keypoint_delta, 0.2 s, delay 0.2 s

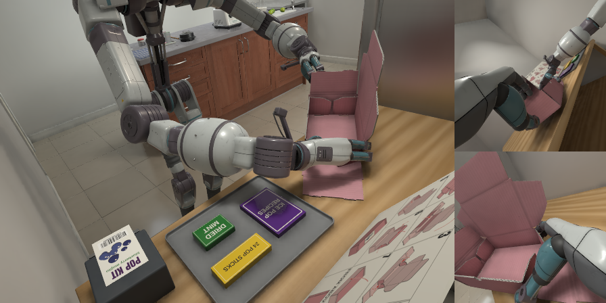R 231 438 649, 30 50 82, 94 1 -35, 119, tips 20 -23 146, 30 146 143, 6 143 148. L 269 373 921, 21 67 -71, 22 68 70, 57, tips 21 -20 154, 30 -97 155, 6 -96 155. Base. Camera 1363, -7 54 84, 99 14 0

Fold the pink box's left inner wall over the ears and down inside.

R502502505500500499499502498t501521506i499491504m499484503 L489511453502506507498502499t500501500i500499500m500497500 B500500500
